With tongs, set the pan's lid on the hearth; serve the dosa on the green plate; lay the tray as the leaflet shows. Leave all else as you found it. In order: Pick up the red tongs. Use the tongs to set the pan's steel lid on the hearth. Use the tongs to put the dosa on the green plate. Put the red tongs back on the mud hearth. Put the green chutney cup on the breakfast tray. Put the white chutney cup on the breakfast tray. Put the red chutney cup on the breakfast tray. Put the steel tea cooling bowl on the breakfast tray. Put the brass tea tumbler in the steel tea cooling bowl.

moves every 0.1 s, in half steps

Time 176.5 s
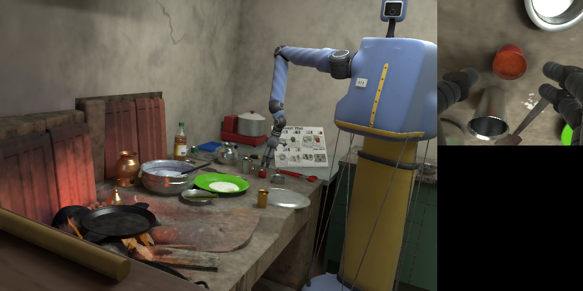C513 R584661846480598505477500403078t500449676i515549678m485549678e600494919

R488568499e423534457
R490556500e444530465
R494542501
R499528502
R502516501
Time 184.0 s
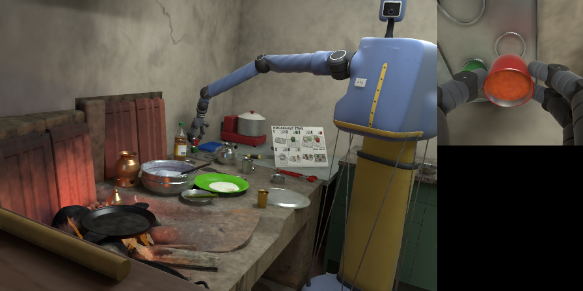C513 R466656934485598513438500422047t500462676i515531678m485532678e571511899

R508532499
hold
hold
hold
R498532499
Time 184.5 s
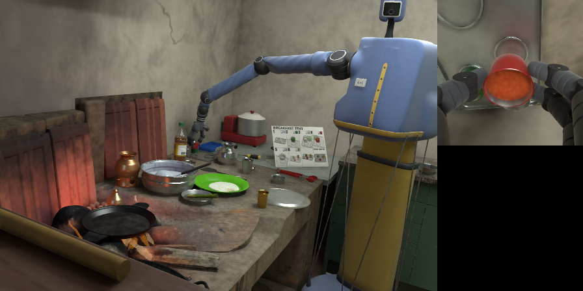C513 R466661934484598513438501422047t500462676i515531678m485532678e570513898

R497564500
R498568496e463570449
R500546500e473554459
R503524500
R507510500
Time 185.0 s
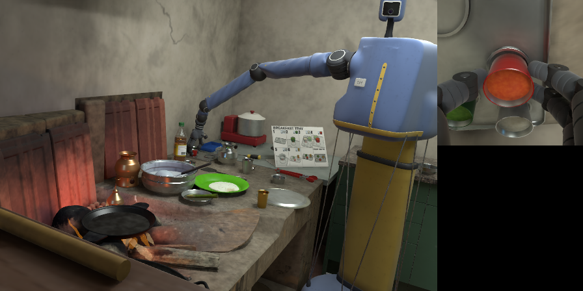C513 R465675934485598513438501422047t500462676i515530678m485532678e564523890

R506500499
Rt500508498i500495499m500495499
R503498500t500503500i500498500m500498500
Rt500499500i500501500m500501500
Rt500498500i500502500m500502500
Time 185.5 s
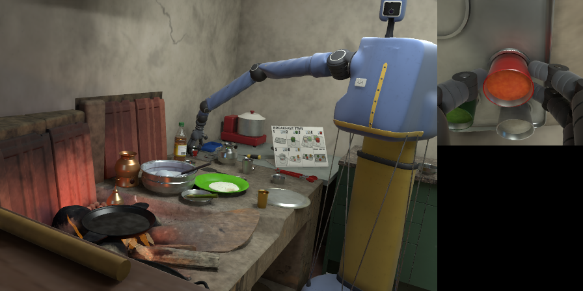C513 R465676934484598513438500422049t500461677i515531678m485533678e564524890

Rt500497500i500504500m500503500
Rt500496500i500505500m500504500
Rt500495500i500509500m500507500
Rt500498500m500507500
hold
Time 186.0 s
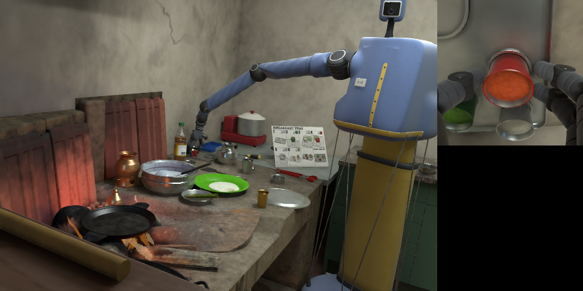C513 R465676934484598513438501422062t500456676i515539678m485539678e564524890

Rt500501500
hold
Ri500501500
hold
hold
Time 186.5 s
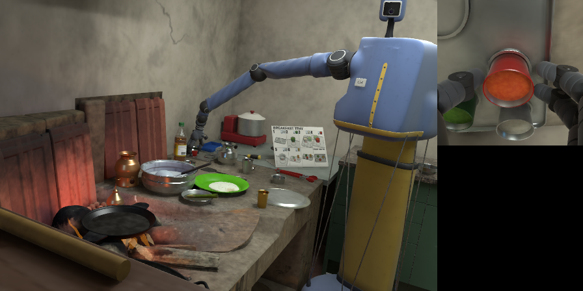C513 R465676934484598513438501422063t500456676i515542678m485542678e564524890

hold
hold
R504494498
hold
hold
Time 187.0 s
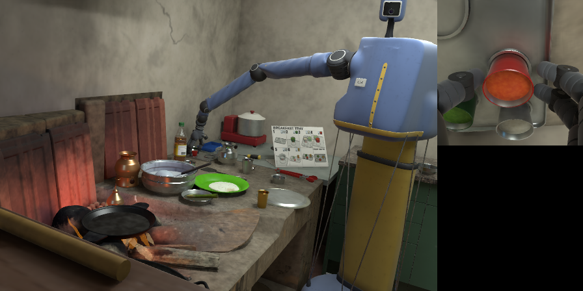C513 R465676934484598513438501422063t500456676i515542678m485542678e564524890

hold
R506480499
R508460496
R511438495
R514422490t500496500i500505500m500505500
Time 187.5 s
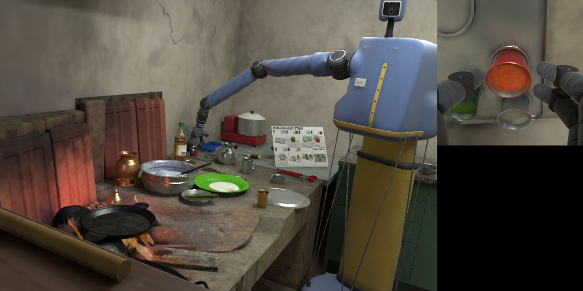C513 R466669934484598514438501422063t500456677i515542678m485542678e567518894

R524410483498498499500t500492500i500509500m500509500
R536404474497496498500
R543400467496494495500
R547402465497492493500
R551410460496492495500
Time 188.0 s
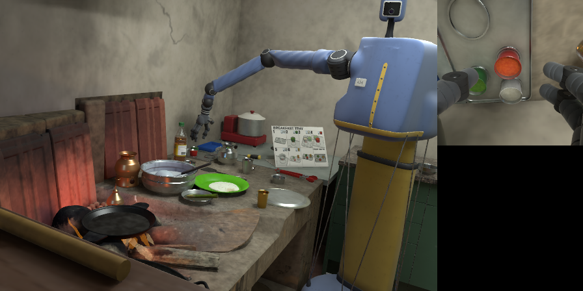C513 R475644927485598512441501419079t500449676i515550678m485550678e581499907

R557420458495492494500t500496500i500504500m500504500e546468533
R564434452496490492500t500489500i500510500m500510500e542476527
R570448447496490492500t500490500e540474524
R580464444494490491500
R586478439494488491500
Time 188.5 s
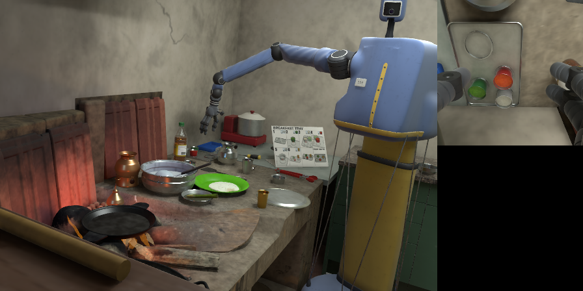C513 R492629914489599508449501414098t500439677i515559678m485559678e596488917

R589488434494488491500
R593496432494488491500
R593498432494488491500e528486513
R595500433494488491500e526488511
R594500430496488492500e523488509
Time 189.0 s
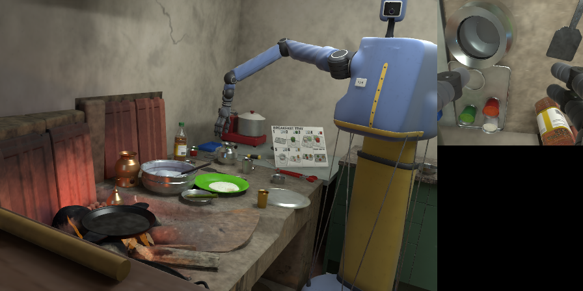C513 R515628896494600504458501409099t500438677i515560678m485560678e606481921

R594502430496488492500t500497500i500503500m500503500e521486508
R593504429495490494500t500492500i500509500m500509500e520488507
R593506432495492494500m500508500e514494505
R594508430496494495500e512494504
R593508429498496496500i500502500e508496503
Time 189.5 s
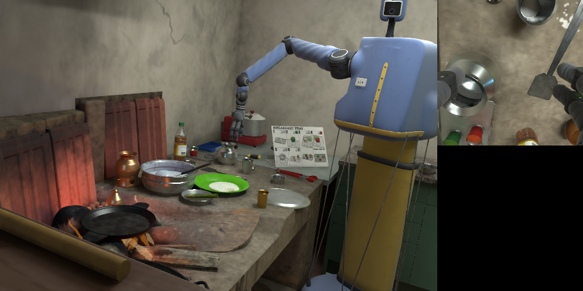C513 R539630877498600501466501406115t500431677i515568678m485568678e613477923

R592510430498496496500e506500502
R590510429e502500501
R592514430e497504498
R590512429e492506497
R590516429e485508497
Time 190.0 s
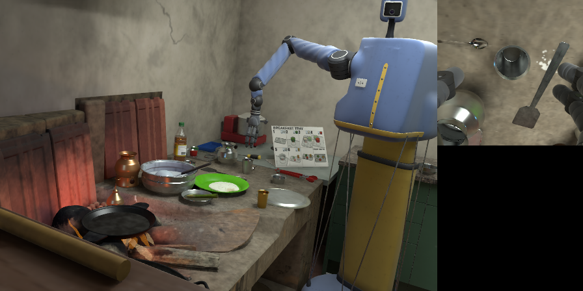C513 R563633859500600501468501405116t500430677i515569678m485568678e614477923

R588516428e477512494
R589524431e470520491
R588530432e464526489
R584534435e454532485
R582540433e440544474
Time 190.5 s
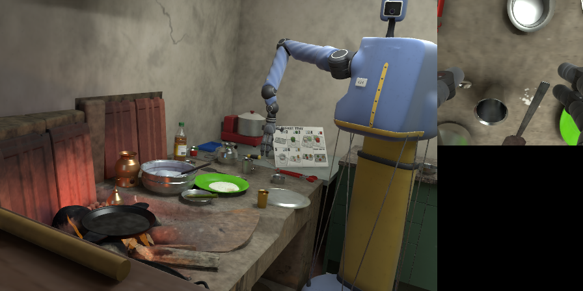C513 R585641841500600500468500405116t500430677i515569678m485568678e604483920

R581546435e432554468
R579548438
R563540449
R550530464
R528512481
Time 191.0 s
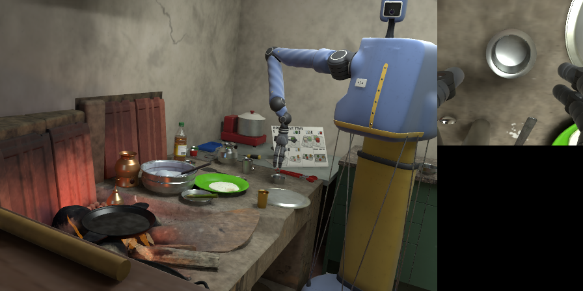C513 R602652826500600501468500405116t500430677i515569678m485568678e587497911

hold
hold
hold
hold
hold
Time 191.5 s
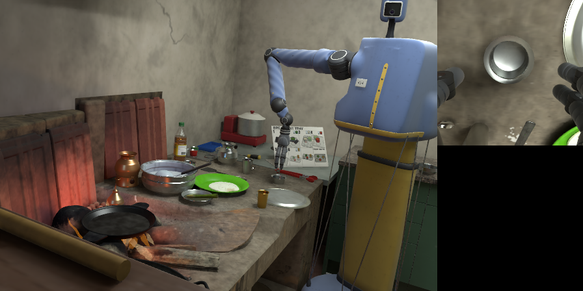C513 R603653826500600500468500405116t500430677i515569678m485568678e586498911

R501500498
R501502498
hold
hold
R503496500
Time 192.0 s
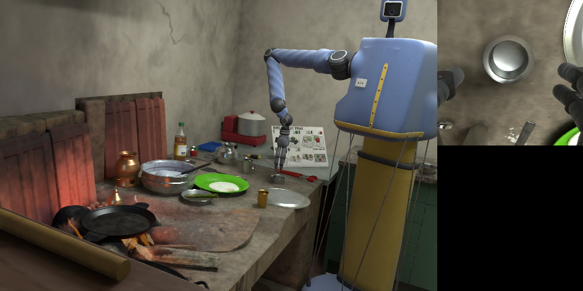C513 R603653826500600500468500405116t500430677i515569678m485568678e585498911

hold
R503508500
R503526500
R502546501
R500566503
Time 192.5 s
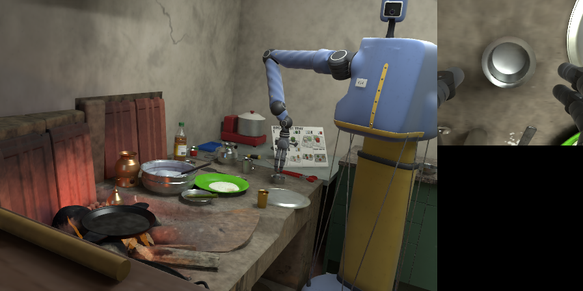C513 R603659826500600500468500405116t500430677i515569678m485568678e583501909

R502572501
R503564502
R503550500
R503536500
R504524501
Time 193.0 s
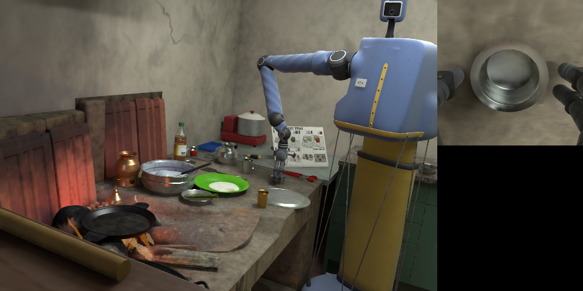C513 R603675826500600500468500405116t500430677i515569678m485568678e575511903

R503512500
R501504498
hold
hold
Rt500505500i500495500m500495500
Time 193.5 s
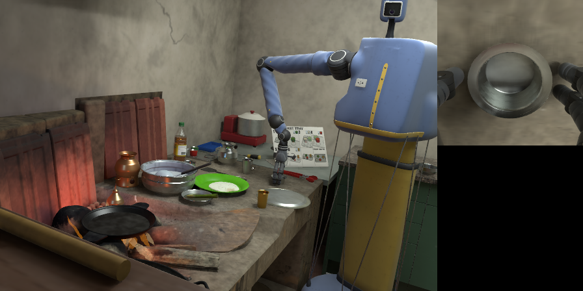C513 R603677826500600500468500405116t500430677i515569678m485568678e574513902

Rt500506500m500494500
Ri500495500
Ri500494500m500494500
Ri500494500m500494500
Rt500501500i500495500m500494500
